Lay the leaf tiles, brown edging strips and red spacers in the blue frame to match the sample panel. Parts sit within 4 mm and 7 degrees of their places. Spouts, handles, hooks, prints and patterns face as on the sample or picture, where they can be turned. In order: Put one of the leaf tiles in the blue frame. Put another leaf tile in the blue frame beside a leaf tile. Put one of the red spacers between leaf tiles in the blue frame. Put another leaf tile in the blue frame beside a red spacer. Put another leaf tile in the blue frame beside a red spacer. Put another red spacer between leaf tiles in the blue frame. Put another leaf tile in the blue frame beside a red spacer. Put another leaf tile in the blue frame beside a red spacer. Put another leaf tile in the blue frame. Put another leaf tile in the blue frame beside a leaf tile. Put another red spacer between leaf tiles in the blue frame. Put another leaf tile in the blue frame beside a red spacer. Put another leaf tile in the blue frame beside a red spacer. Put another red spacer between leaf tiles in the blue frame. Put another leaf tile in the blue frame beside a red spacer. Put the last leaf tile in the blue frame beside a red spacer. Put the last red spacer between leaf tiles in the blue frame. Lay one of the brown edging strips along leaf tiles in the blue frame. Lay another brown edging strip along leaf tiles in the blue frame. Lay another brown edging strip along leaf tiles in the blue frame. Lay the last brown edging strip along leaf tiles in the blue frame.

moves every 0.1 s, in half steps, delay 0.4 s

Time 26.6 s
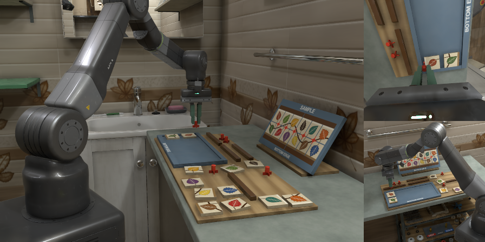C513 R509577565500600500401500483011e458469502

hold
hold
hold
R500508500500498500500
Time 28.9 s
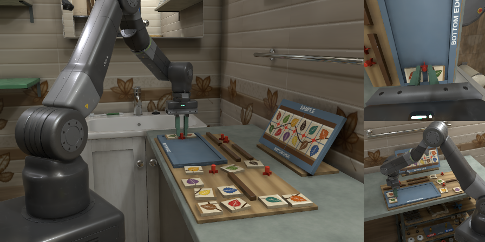C513 R500586561500600500403500477018e456470503

R512476443500516500540
R520482416500524500540
R524492396500530500540
R525498384500534500531
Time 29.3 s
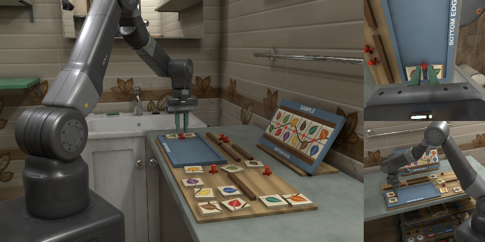C513 R501582559500600500402500479018e456466499

R525498382498534500500
R527498380498534500500
R527498380500534500500
R525498380500534500500
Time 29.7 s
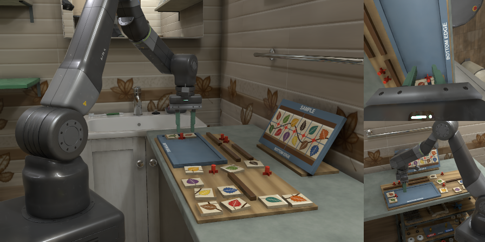C513 R505579540500600501400500498059e457459487

R525498382498534498500
R525500382498534498500
R527500382498534500500
R527498382498534500500
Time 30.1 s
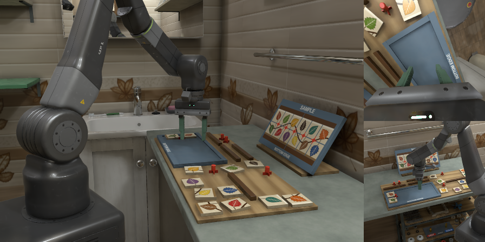C513 R511579514499600501403499525059e458454474

R527498382500534500500
R527498382500534498500
R527500382498534498500
R525500382498534500500
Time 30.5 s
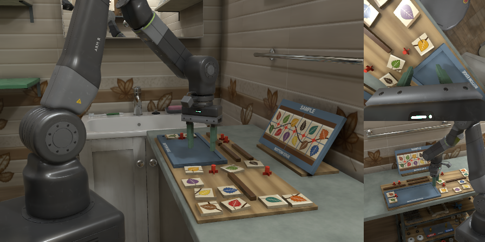C513 R517579487499600500413499549059e460451463

R527500382498534500500
R527504384498534500500
R525510388498532500500
R522518402498528500500
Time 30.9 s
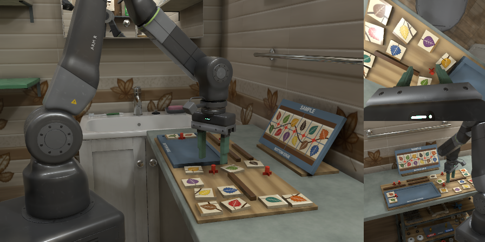C513 R523579461500600501429499570059e463451453

R518522422498522500500
R512520451498514498500
R506514475498508498500
R501508492
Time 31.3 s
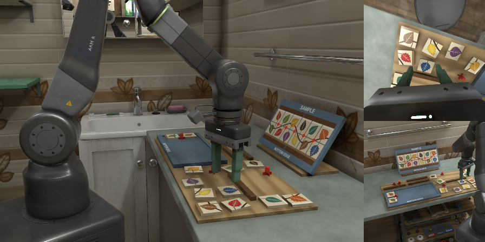C513 R528581436500600501449499586059e470453444

hold
hold
hold
hold
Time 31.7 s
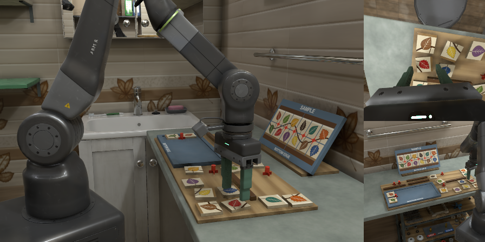C513 R531585427500600500457500590059e474454441

R498498502
R496498504
hold
hold
hold
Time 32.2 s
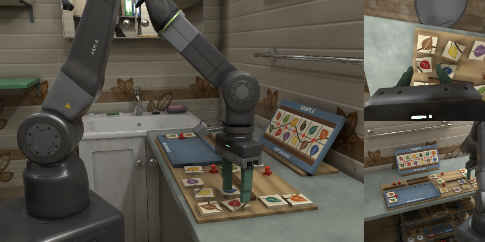C513 R531585427500600500457500590059e474454441

R498512502
R498524502
R498526502
R498520500
R498510500
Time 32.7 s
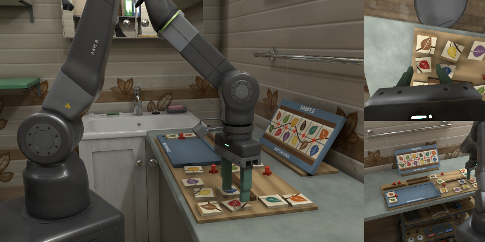C513 R531585427500600500457500590059e475455441

R498504500500500500490
hold
hold
hold
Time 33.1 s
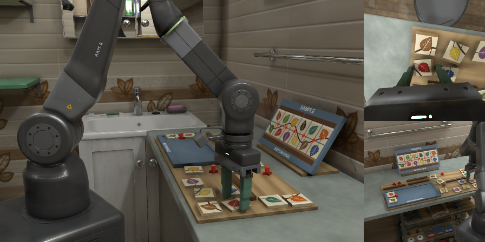C513 R531590428500600500457500590059e478457442

hold
hold
R498496500
R498488500
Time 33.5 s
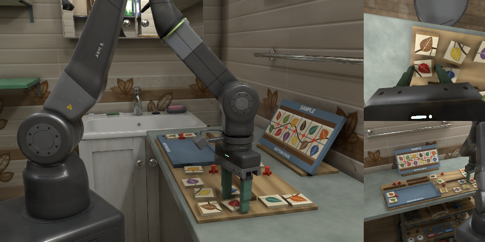C513 R531591428500600500457500590053e479457442

R498480502
R496466504500498500500
R495456510500496500500
R488456531500490500500
R482462558500482500500
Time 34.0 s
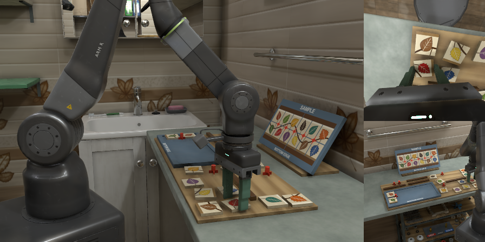C513 R531589427500600500457500590050e477456442

R475474586500474500500
R466486607500468500500
R463496617500464500500
R463498621500462500500
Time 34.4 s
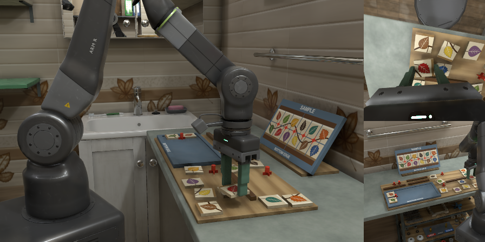C513 R529581432500600500452500588050e468452444

R463500623502462502500
R461500623502462502500
R461500621502462502500
R463500621502462500500
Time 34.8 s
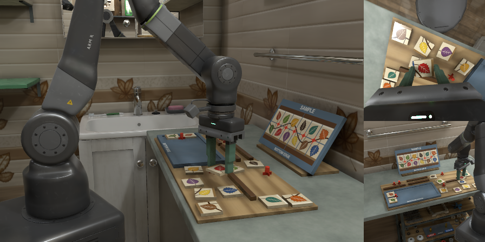C513 R522578456500600499432501573050e461450453

R463500623502462500500
R463500623502462502500
R463498623502462502500
R463500623502462502500
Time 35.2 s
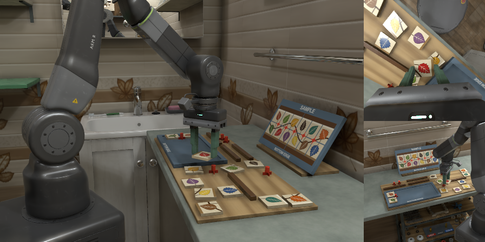C513 R514578483499600499414500550050e457450463

R463500623502462500500
R465500621502462500500
R465504621502464502500
R465508617502464502500
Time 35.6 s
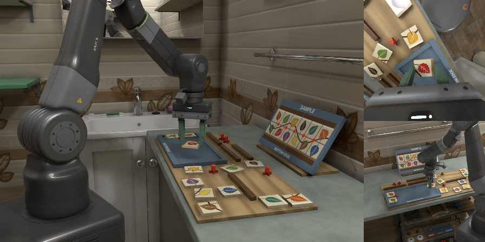C513 R506578510499600499403499523050e454453474

R470512603502468500500
R476512580502476500500
R486510549502484502500
R494508523
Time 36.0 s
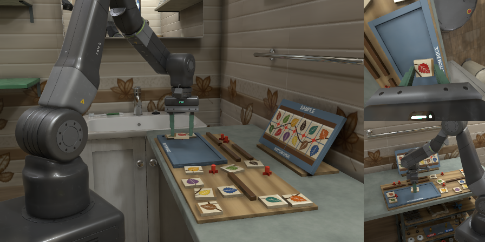C513 R499579537499600499400499495050e453459488

R498504506500498500500
hold
hold
R500498496502500500500
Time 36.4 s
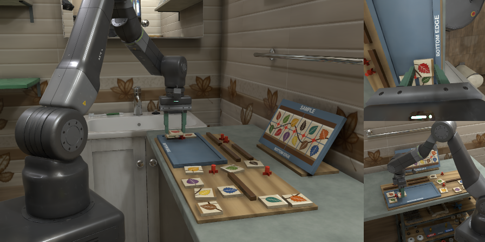C513 R494582552498600499402498479050e452463496

hold
R500498498
hold
hold
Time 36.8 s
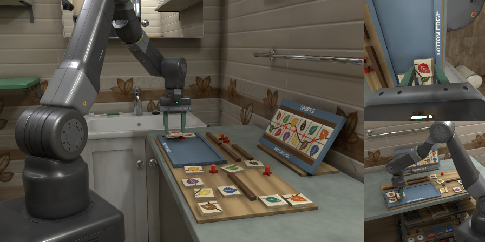C513 R494582552499600499402498478050e452463496

R500498496
hold
R502498496
hold
hold
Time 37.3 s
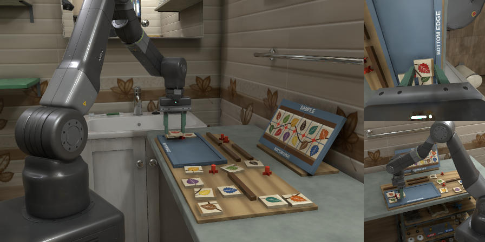C513 R494582552499600500402499478050e452463496

hold
R498510498
R498522498
R498526500
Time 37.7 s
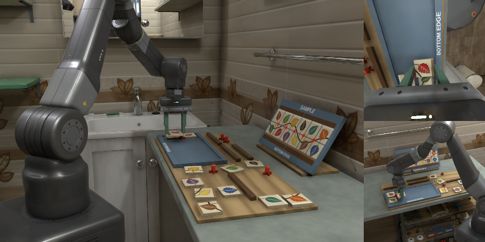C513 R494582552499600500402499478050e452463496

R500522500
R498514500
R498506500
R498504500
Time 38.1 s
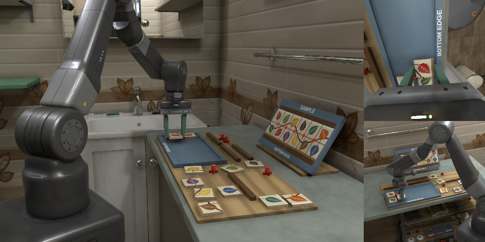C513 R494586552499600500402498478050e453465498

R500502500500500500504
hold
hold
hold
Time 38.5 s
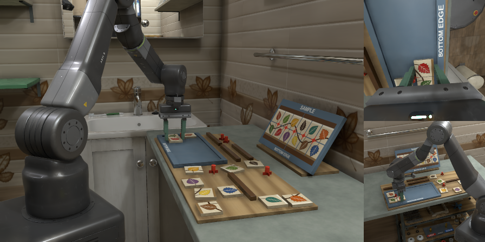C513 R494589553499600500402499478050e454466499

hold
hold
R500492498
R500482496
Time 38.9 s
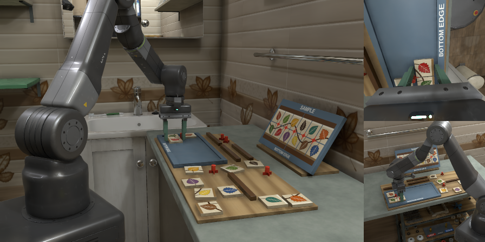C513 R494589553499600500402498478054e454466500

R502472494
R505466490
R516466473500496500500
R528470452500492500506
R542480426500490500500
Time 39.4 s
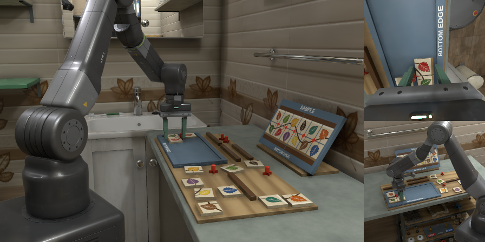C513 R494585553499600500402499478054e453465498

R553490410500488500500
R561496401500486498500
R562498399500486498500
R560498397500486500500
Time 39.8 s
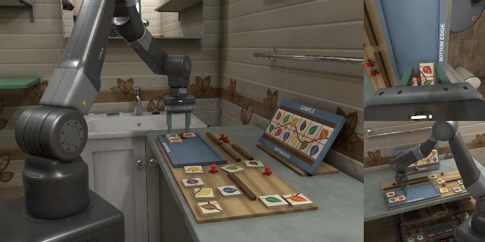C513 R500580543499600500404498474054e454460490

R560498397500486500500
R560498397500486498500
R560500399500486498500
R560506399498486498500
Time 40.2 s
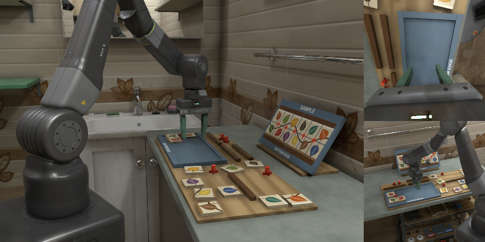C513 R514579521499600500407499463060e460457480

R559512403498486498500
R550518416500488498500
R539520433500492498500
R523518458
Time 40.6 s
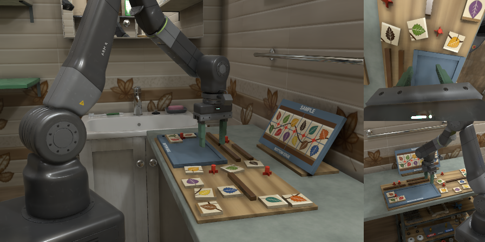C513 R528580499499600500412500453060e467457471

R510514479498498500500
R504508494
hold
hold
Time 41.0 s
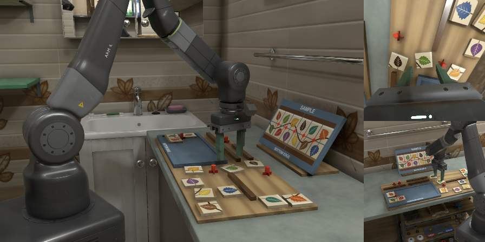C513 R537584484500600500415500448060e474458467

hold
hold
hold
R496498500
hold
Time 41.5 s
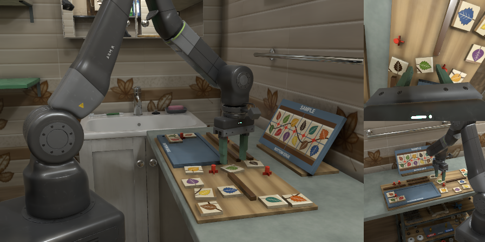C513 R537585483500600500415499447060e476459467

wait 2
R498512498
R496524498
R498524498
R498518500
